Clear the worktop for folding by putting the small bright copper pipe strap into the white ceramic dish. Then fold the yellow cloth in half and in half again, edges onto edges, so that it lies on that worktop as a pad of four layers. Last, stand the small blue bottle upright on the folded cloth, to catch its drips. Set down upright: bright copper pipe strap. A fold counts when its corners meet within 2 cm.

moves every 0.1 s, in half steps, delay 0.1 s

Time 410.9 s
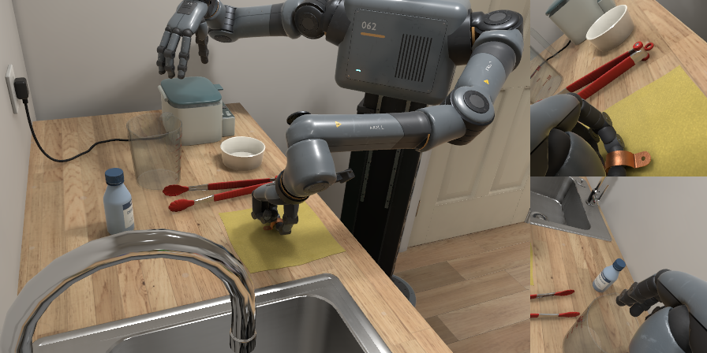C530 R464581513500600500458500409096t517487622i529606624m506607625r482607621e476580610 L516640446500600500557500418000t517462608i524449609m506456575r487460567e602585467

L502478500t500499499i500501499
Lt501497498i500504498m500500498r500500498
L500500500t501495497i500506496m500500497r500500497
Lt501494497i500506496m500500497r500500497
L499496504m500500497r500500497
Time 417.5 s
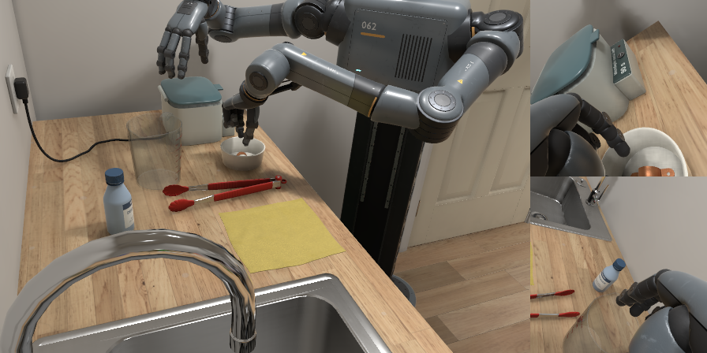C530 R464581513500600500458500409096t517487622i529606624m506607625r482607621e476580610 L495624517500600500560500420013t512473623i525432625m506455565r486457557e592588476

hold
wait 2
Lt500501501i500498501
Lt500509502i501489502m500503511r500502504
Lt502523502i502475502m500492539r501505526
Lt505529500i503471499m500466555r499480556
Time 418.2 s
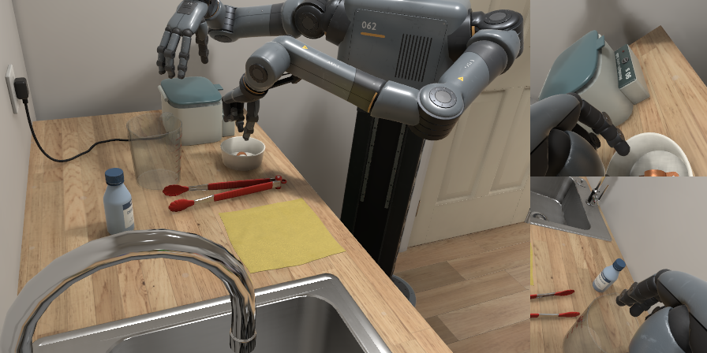C530 R464581513500600500458500409096t517487622i529606624m506607625r482607621e476580610 L495622517500600500560500420021t512479624i526425627m506458572r487459560e592587476

Lt505529497i502475496m500443544r496444558
Lm500452520r495433534
Lt501510498
Lm500486500
Li500499500m500491500r499494498
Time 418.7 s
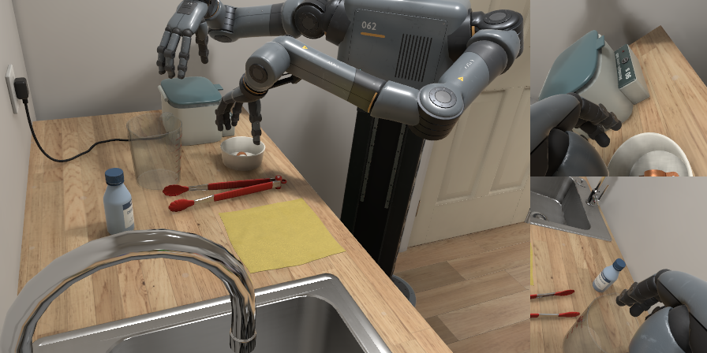C530 R464581513500600500458500409096t517487622i529606624m506607625r482607621e476580610 L495622517500600500560500420096t517512622i529395623m506401625r482397622e592587476

R502500498t500502501i500498501m500498500r500498500 L502500498t500498501i499506502m500503500r500500499
R510510488500504500500t500507502i499493501m500492500r501492500 L507498481500492500500t500493502i499513502m500511500r501507500
R522520476500508500500t500511501i499489501m500488500r501488500 L513498457502484500500t500489502i499514501m500511500r501512500
R536532462500512500500t500511501i499488500m500488500r501489500 L521496432502476500500t500487501i499510499m500511500r501512500
R547540452500516500500t500512500i499489500m500488500r501489500 L528496414500470500500i499509499m500512500r501511500
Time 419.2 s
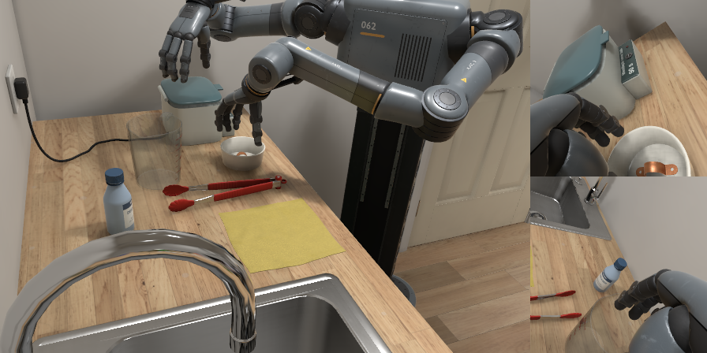C530 R467584510500600500455500411084t517496624i528596625m506597625r483597621e475577609 L496622511500600500566500425081t517505624i528408625m506406625r483404621e597588472

R552544445500518500500t500511500i499488500m500488500r501488500 L531496406500466500500i499511500m500512500r501512500
R551546443498518498500t500511500i499488500m500488500r501488500 L531496404502466500500t500495499i499512500m500512500r501512500
R550546445498518498500t500512500i499488500m500488500r501488500 L529496408502468500500t500491500i499512500m500512500r501512500
R548544449498516498500t500511500i499488500m500488500r501488500e479432447 L526498414500470500500t500490500i499507500m500506500r501512500
R543540454498516498500t500509500i500495500m500495500r500495500e479466437 L525498419500470500500t500490500i500505500m500506500r500505500
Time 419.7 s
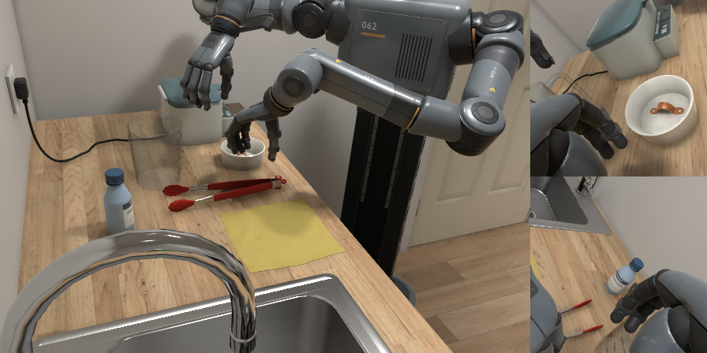C530 R481597496500600500441500419047t517514624i526577625m506578625r485578621e469562599 L505621486500600501586501448049t517491624i526425625m506425625r485423621e612591465

R541540455498516498500t500507500i500495500m500495500r500495500e477526425 L525496421502470498500t500490500i500503500r500505500e523504490
R543540452498516500500t500503500m500497500r500497500e479562412 L525496421500472498500t500494500i500501500m500501500e538494486
R548544447500516500500t500499500i500499500m500499500e486562403 L526498414500470500500t500494499i500506499m500503499e542490483
R553548442500516500500t500505499i500496499m500498499e495558397 L529498406500466500500t500498500i500501500m500501500
R555550442500518500500t500502500i500499500m500499500e507558395 L532498399502464500500t500496500i500501500m500501500
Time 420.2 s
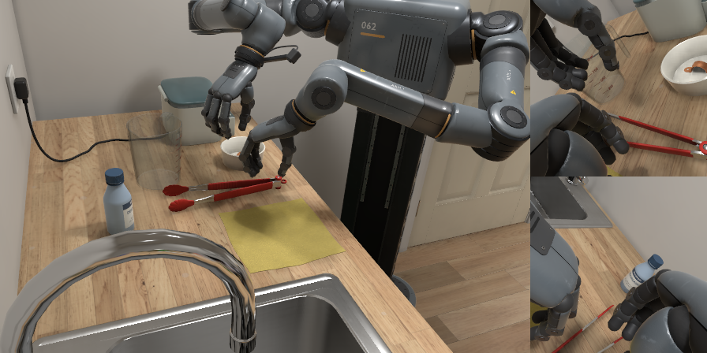C530 R492608483501600499429500430034t517521624i526571625m506572625r485571621e466574575 L512620464500600502597500475032t517480624i526431624m506430624r485429621e623590461

R554554444500518500500t500504500i500498500m500499500e515558406 L532504401500464500500t500489498i500504499m500502499
R548560449498518498500t500499500i500502500 L531516406500464500500t500498500i500499500m500499500
R543564454498518498500t500499500i500501500e522532427 L528534412500466498500
R538564461500518500500e517506432 L522546423500468500500
R529558467500516500500e513492443 L518554438500470500500
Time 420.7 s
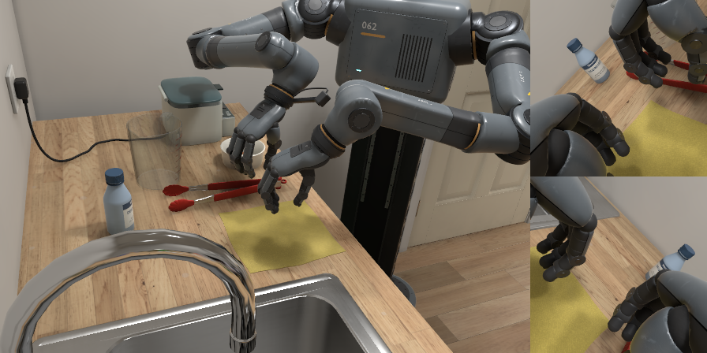C530 R506624469502600499418501443031t517523624i526570625m506571624r485571621e471584552 L521625438500600503600500508029t517476624i526430624m506430625r485429621e630592461

R522546476498512500500e509488458 L516550453500476500500
R516532485498508498500e507488470 L511534470500484500500
R507516493 L506518487500490500500
hold
R500500502500500500500 L498500500
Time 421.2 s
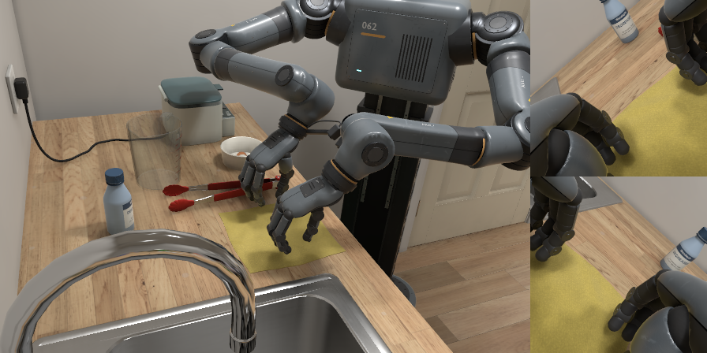C530 R510634463502600498413501450031t517523624i526570625m506571624r485571621e473582545 L524634429500600504597499524030t517477624i526430624m506429625r485429621e632595462

hold
hold
R500502500
R498514502 L502512498498502500500
R497526505500502500500 L503524493
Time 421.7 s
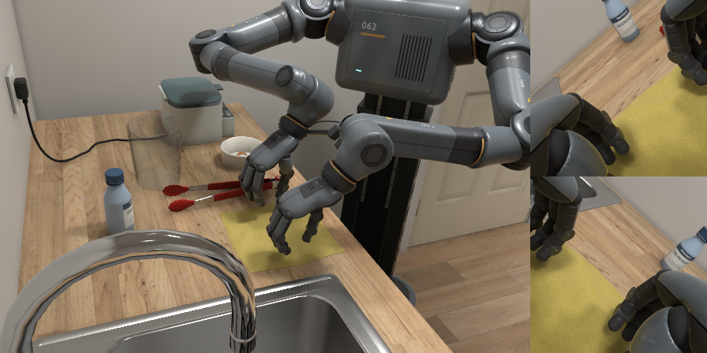C530 R510634464502600498413501450031t517523624i526570625m506571624r485571621e473582545 L524634429500600503597500524030t517477624i526430624m506429625r485429621e631595462

R496528503 L501528496
R498522500 L500522498500502500500
R500516500 L500514500
R500510500 L500508500
R500506500 L500506502
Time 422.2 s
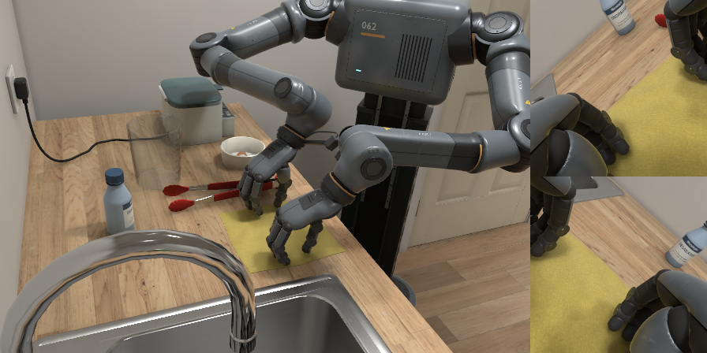C530 R509640464502600498413501451031t517523624i526570625m506571624r485571621e473584546 L524640428500600503597500523030t517477624i526430624m506429625r485429621e631596463

R500506500 L500508502
R500508500 L500510500
R500508500
R500510500
L500510500t500501500
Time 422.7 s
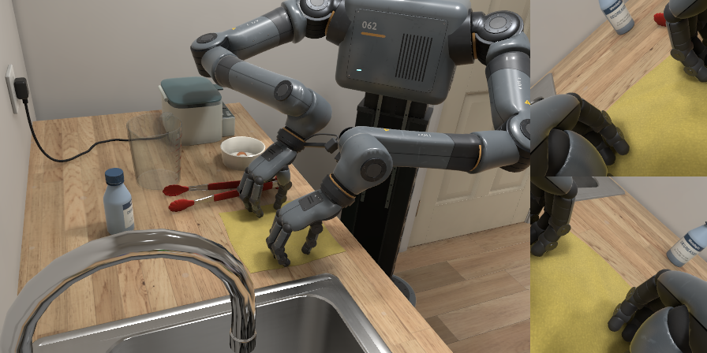C530 R510641464502600497413500451031t517523623i526570625m506570624r485571621e473585546 L524641428500600502597500523030t517477624i526430624m506430624r485429621e631597463

hold
Rm500500501
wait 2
R500508500t500505500i500495500m500496500r500495500 Lt500496500i500504500m500505500r500505500
hold
Ri500495500m500496500r500494500 Lt501495500i500504500r501506500
Rt500504500i500495500m500496500r501494500 L500508498t501495500i500504500m500505500r501506500
R498506498t500504500i500495500m500496500r501494500 Li500504500r501506500
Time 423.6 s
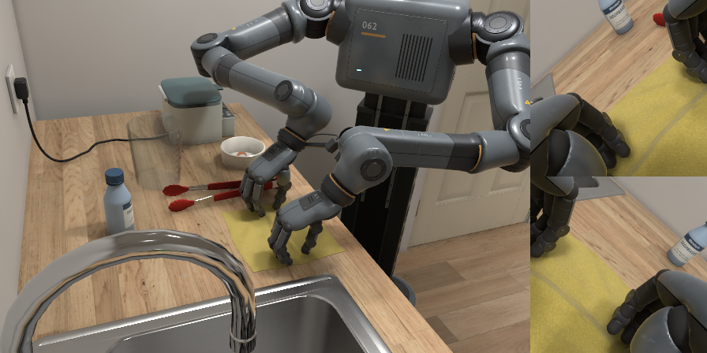C530 R510641464502600498413500451022t517527624i525565625m506566624r486565621e473585546 L524641428500600502597500523023t516474624i525434625m506435624r486435621e631597463

Rt500504500i500495500m500496500r501494500 Lt500496500i500504500m500505500r501506500
Rt500504500i500495500m500496501r501494500 Lt500495500i500505500m500505500r501506500
R498508500t500504500i499495500m500496501r501494500 Lt500495500i500505500m500505500r501506500
Rt500505500i499494500m500496500r501494500 Lt500495500i500505500m500505500r501506500
Rt500505500i499494500m500495500r501494500 Lt500494500i500505500m500505500r501506499
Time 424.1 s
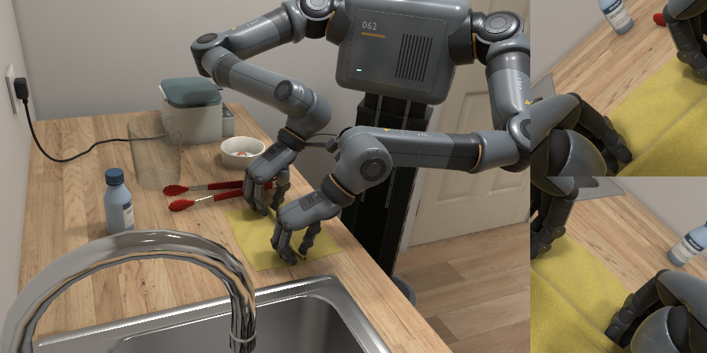C530 R510641464502600497413500451010t517532624i524558625m506559624r487556621e473585546 L524641428500600502597500523010t516468624i525441625m506442624r487445621e631597463

Rt500505500i499494500m500495500r501494499 Lt500494500i500505500m500505500r501506499
Rt500505500i499493499m500495500r500495499 Lt500494500i500505500m500505500
Rt500506500m500495500 Lt501494500i499506500m500505500
R498506500t500506499m500495500 Lt501493499i499506499m500505500r500501500
R498508500t500501499m500495500 Lt501492498m500502499
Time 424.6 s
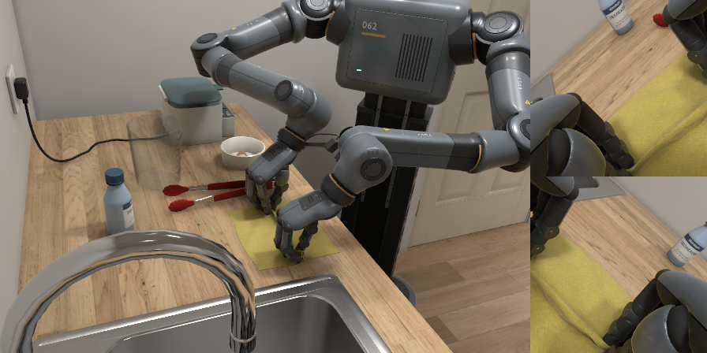C530 R510641464502600497413500451000t516537624i524552625m506552625r487548621e473585546 L524640428500600502597500523000t516463625i524447626m506449625r487452621e631597463

Rt501514495i499491496m500497498 Lt502479492i499512495m500506497
Rt503525490i499485493m500495496 Lt504468486i499518492m500509495
Rt505535484i498480490m500492495 Lt505465484i498520491m500510495
Ri498480491
Rt505532485
